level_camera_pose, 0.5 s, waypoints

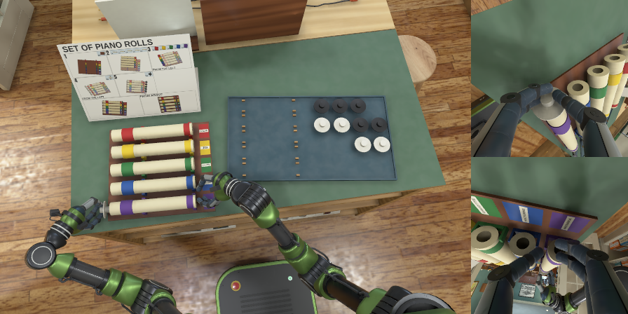R -120 1142 226, -67 74 -6, 30 19 -93, 17, tips 0 -18 145, 12 17 147, -12 17 147. L -463 1147 177, 28 85 45, 32 -52 79, 7, tips 0 13 146, 12 -4 145, -12 -19 147. Base. Camera 1194, 0 95 30, 100 0 0
R470786306433574494530519407017t500500500i500500500m500500500 L384787294528585545532448579007t500500500i500500500m500500500 B500500500

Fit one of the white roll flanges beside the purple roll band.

Rt500500501 L386787294531584545530446579000t500495498m500508498
